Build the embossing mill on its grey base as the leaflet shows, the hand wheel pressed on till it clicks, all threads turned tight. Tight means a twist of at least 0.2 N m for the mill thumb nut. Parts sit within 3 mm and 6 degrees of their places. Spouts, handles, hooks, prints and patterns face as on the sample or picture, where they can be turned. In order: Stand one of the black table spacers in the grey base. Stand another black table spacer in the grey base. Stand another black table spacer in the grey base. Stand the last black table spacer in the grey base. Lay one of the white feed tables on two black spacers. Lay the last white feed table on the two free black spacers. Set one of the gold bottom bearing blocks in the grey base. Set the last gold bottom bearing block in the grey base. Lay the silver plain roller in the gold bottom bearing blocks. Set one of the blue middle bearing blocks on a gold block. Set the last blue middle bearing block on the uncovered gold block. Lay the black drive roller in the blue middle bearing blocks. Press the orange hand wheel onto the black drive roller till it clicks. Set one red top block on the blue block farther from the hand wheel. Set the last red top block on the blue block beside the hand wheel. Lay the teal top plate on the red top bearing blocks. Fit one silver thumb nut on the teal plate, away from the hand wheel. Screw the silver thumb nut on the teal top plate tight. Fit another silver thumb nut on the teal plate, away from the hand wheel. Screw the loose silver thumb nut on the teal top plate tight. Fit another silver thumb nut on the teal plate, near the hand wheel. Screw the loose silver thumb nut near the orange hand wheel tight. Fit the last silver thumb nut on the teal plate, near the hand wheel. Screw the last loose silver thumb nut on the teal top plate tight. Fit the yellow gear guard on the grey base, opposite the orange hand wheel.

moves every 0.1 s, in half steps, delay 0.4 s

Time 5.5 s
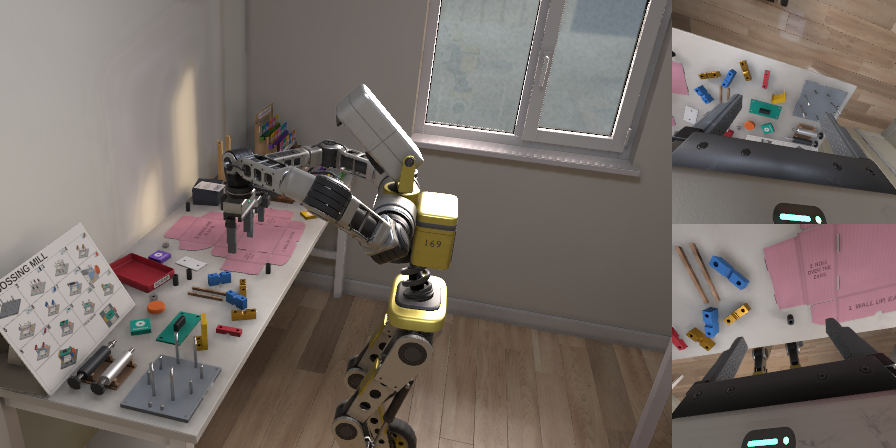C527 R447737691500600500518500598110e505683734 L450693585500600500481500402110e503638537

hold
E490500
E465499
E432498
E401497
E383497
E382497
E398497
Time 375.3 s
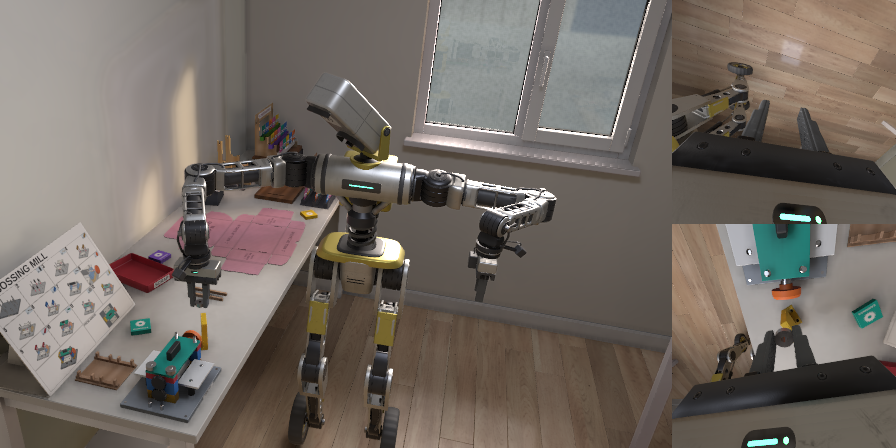C527 R422740576501600501401501511024e411679646 L609726583499600501481500402040e657680635

B500500483
hold
hold
L500500500
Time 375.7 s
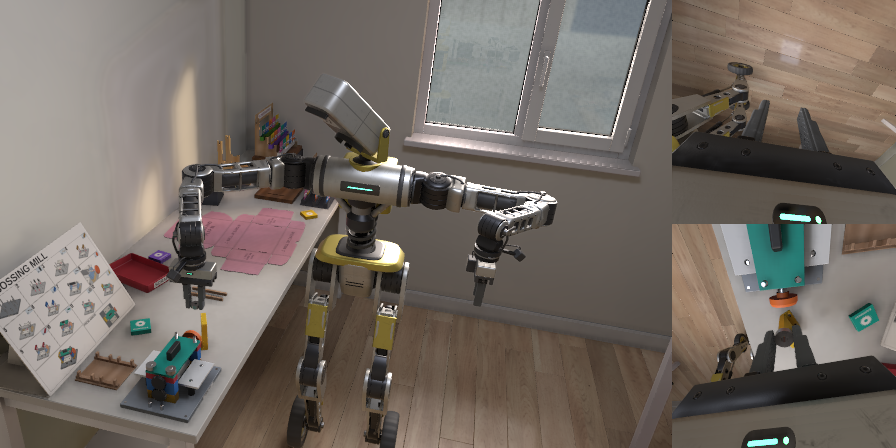C527 R420740578501600500401501513024e410679649 L607726580499600500478500402040e656680632

hold
hold
hold
R503502492500498500500
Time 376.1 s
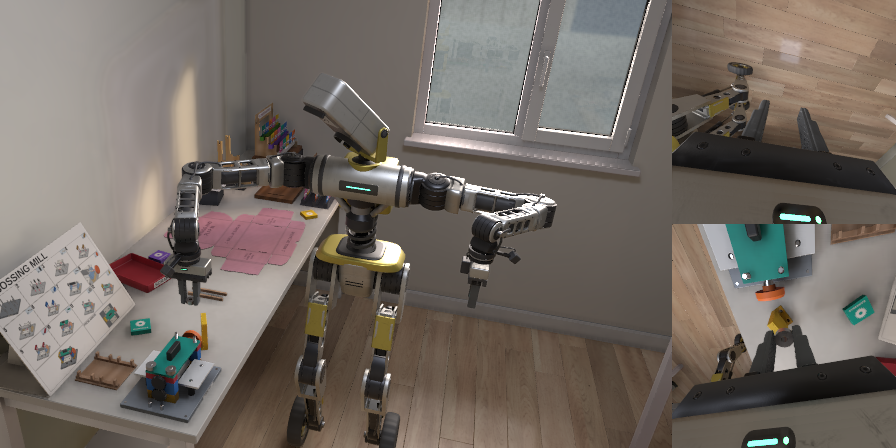C527 R417740581501600500401501516024e409679653 L604726578499600500475500403040e655680628

R507506483500496500500
R512512469500492500500
R520516455499488502500
R525520442499486502500
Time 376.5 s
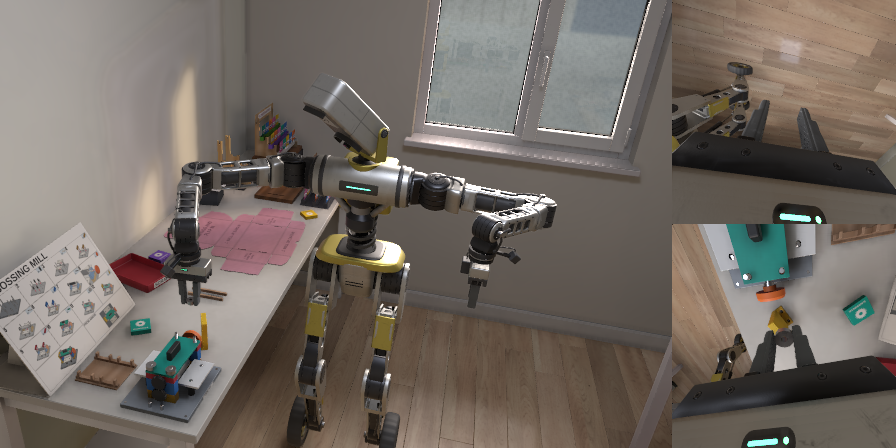C527 R417740581501600500401501515024e409679652 L604726578499600500475500403040e655680628

R528522434500484500500
R524522439500486500500
R522518449499488502500
R515512466499492502500
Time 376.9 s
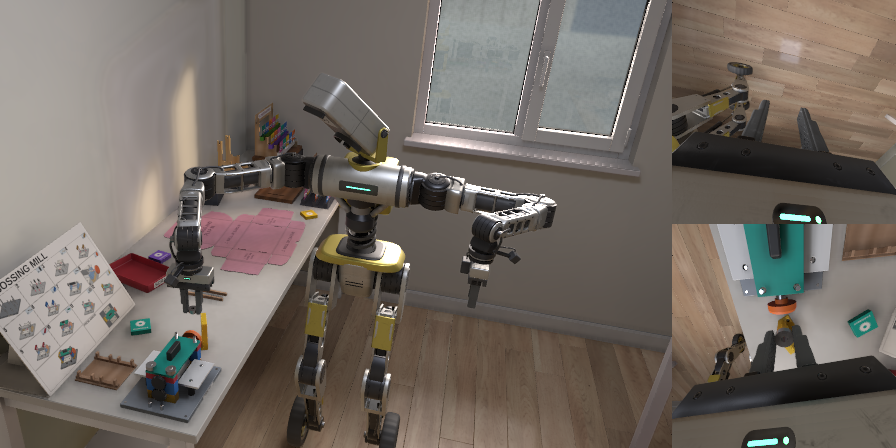C527 R421743571500600500400500507024e414681642 L604726578499600500475500403040e655680628

R508506479499496502500
R503502490
R502500497498498499500
hold
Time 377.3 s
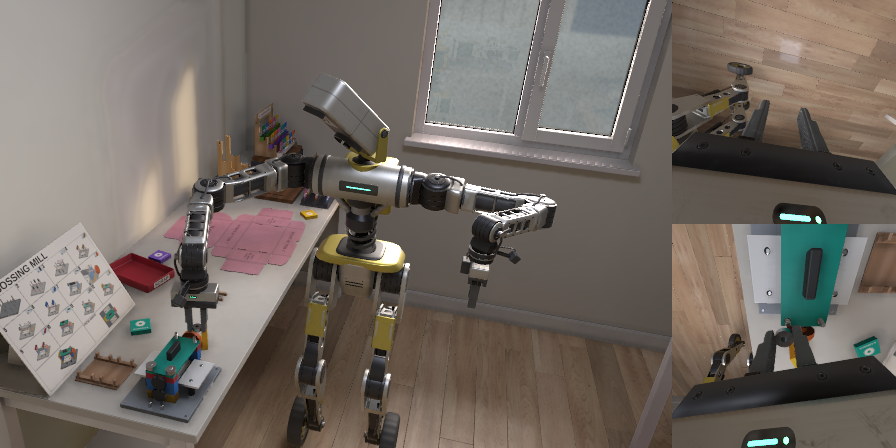C527 R426747560500600501400500498024e423684631 L604726578499600500475500403040e655680628

R500500500500500500500
hold
hold
hold
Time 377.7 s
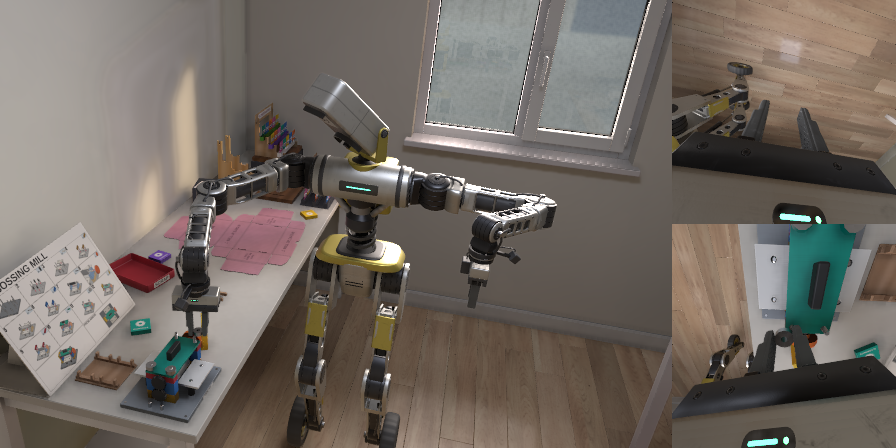C527 R426748559500600500400500497024e423684630 L604726578499600500475500403040e655680628

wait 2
R496502502
R492502504
R491504506
R492504504500502500500
R489504505
R489504505
R493508503
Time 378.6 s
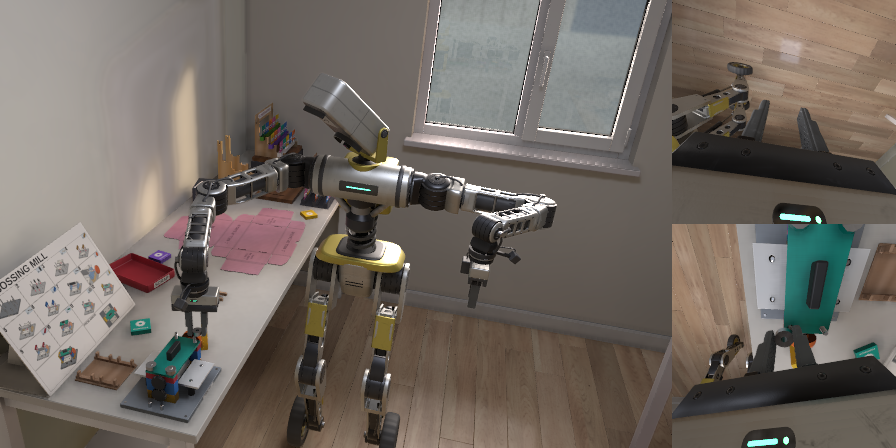C527 R425748559500600500400500497024e423684631 L604726578499600500475500403040e655680628

R497512500
R500512500
R500510500
R500506500
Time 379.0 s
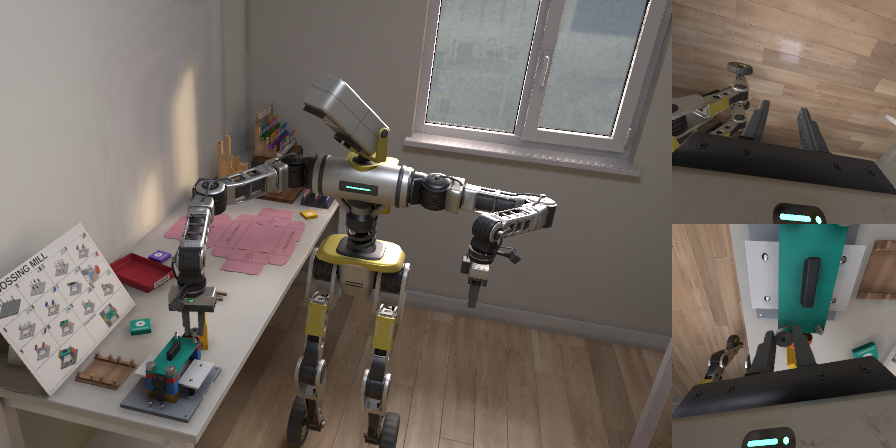C527 R423749560500600500400500498024e422685632 L604726578499600500475500403040e655680628

hold
hold
R500506500
R500510500
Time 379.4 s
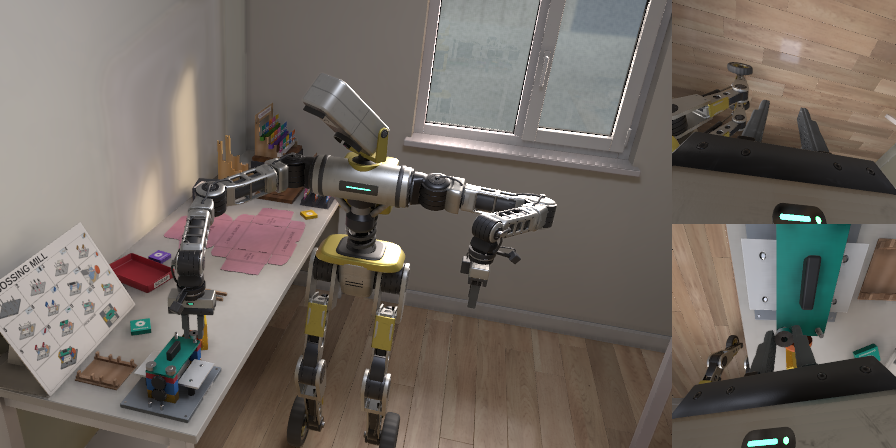C527 R423752560500600500400500498024e423686632 L604726578499600500476500403040e655680628

R500512500
R500510500501508498500
R499508502501546498500e502496497
R500504500500586500500
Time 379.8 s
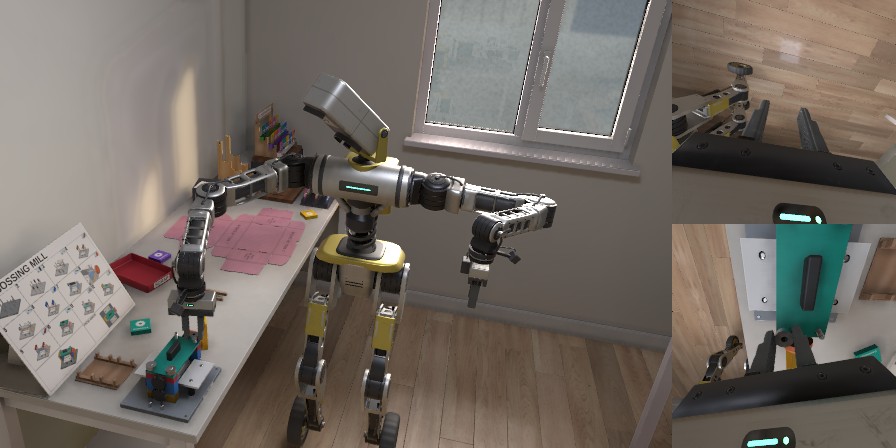C527 R423753560500600500400500498024e423687631 L604726578499600500475500403040e655680628

R500504500500604500500
R502504501500608500500
R503504500500608500500e499498502
R503504500501608498500
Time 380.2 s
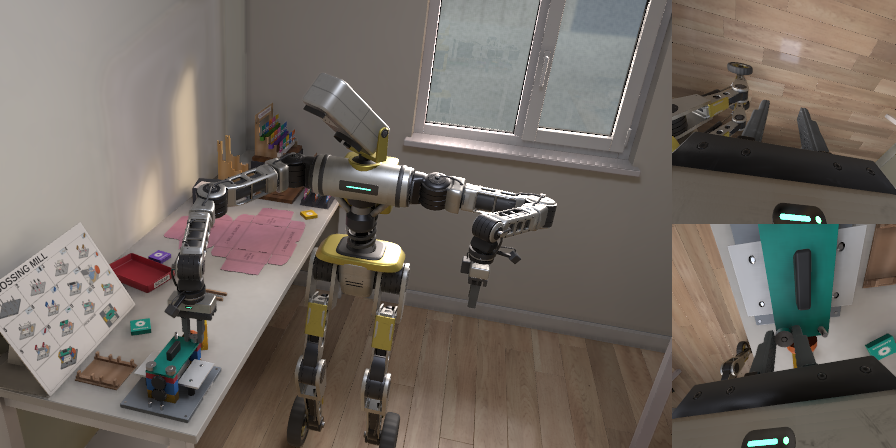C527 R423754560500600500405500531024e423686631 L604726578499600500475500403040e655680628

R503504500500608497500
R504504498498608499500
R504504498500608500500e501496498
R504504495498608499500
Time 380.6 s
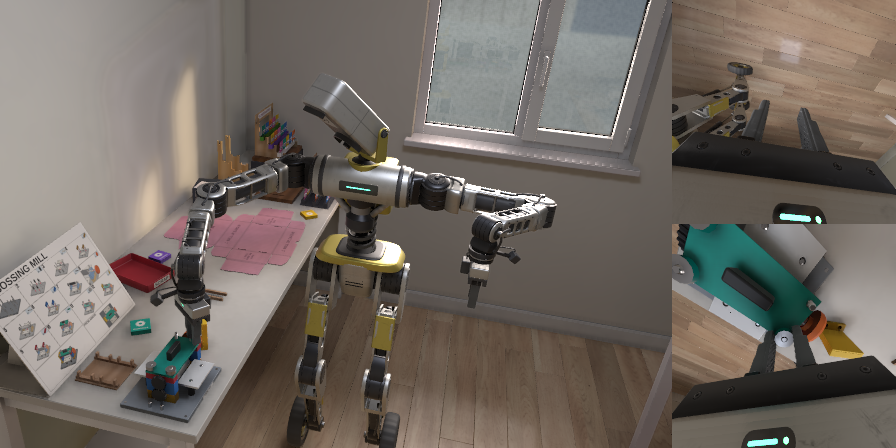C527 R423754560500600500458500591024e423686631 L604726578499600500475500403040e655681628

R504504495498606499500
R504504495498606499500
R502504494498608499500e501496498
R502504494498602499510
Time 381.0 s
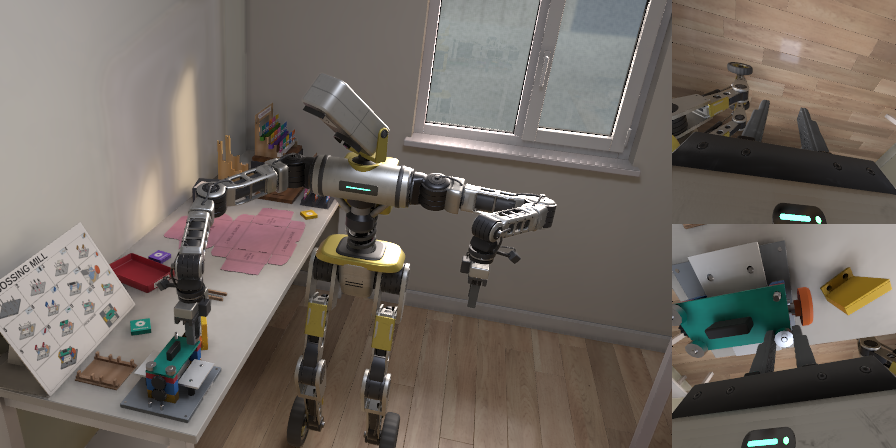C527 R423754561500600500537500593024e423686632 L604725578499600500475500403040e655680628

R502504494497564500509
hold
hold
R500498500500492500500
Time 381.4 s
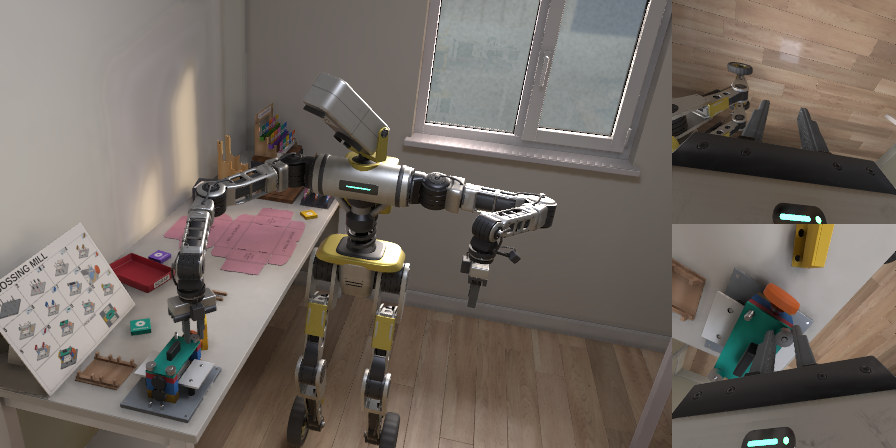C527 R423754561500600500592500539024e423686632 L604725578499600500476500403040e655680628

R500500500500454500500
R500500500500414500500
R500500500500396500500
R500500500500392500500e502496494
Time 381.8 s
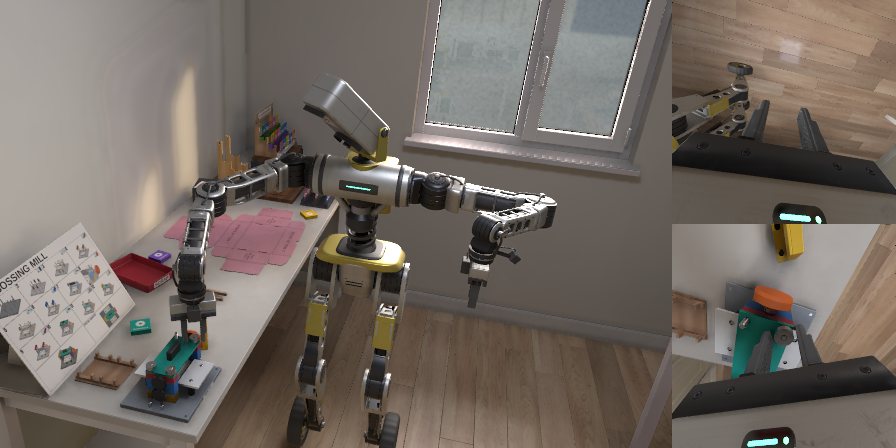C527 R423755560500600499595500532033e423686632 L604726578499600500476500403040e655680628

R500500500500390500500
R500498500500390500500
R500500500500390500500
R500500500500392500500
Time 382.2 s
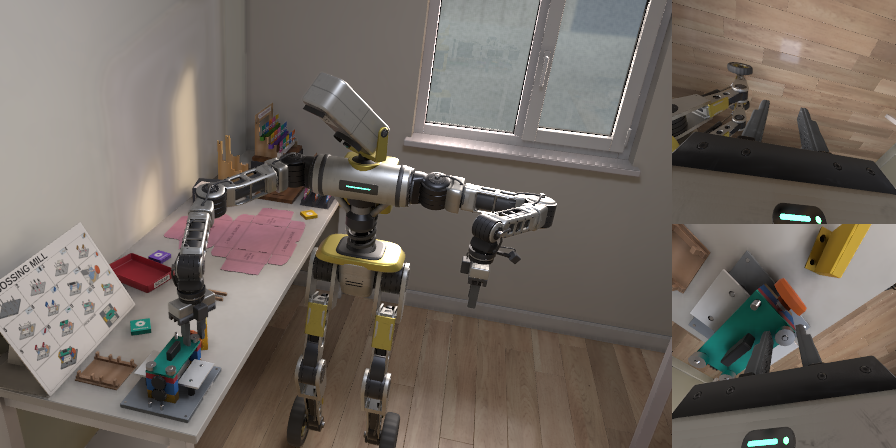C527 R423755560501600499549500587033e423686631 L604726578499600500475500403040e655680628

R500500500499392502500e501496496
R500500500499390502500
R500500500500390500500
R500502500502392501500
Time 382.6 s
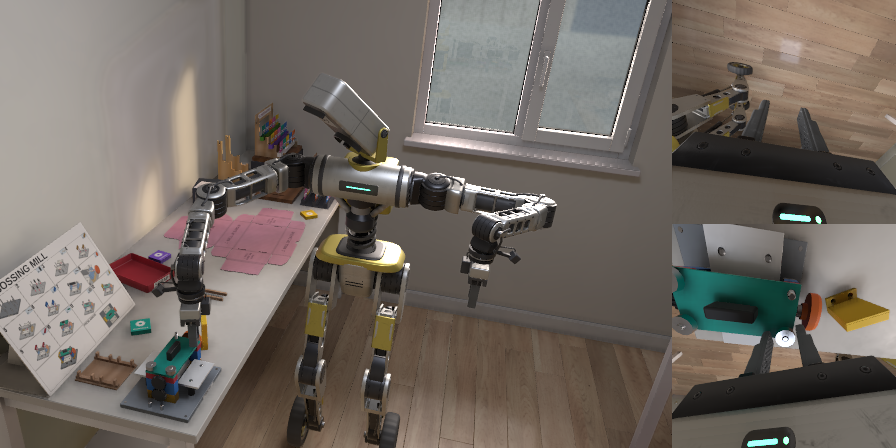C527 R423755560501600500478501598033e423687631 L604725578499600500476500403040e655680628

R500500500500392500500e501500498
R500500500500392500500
R500500500500390500500
R500500500500390500500e500496500
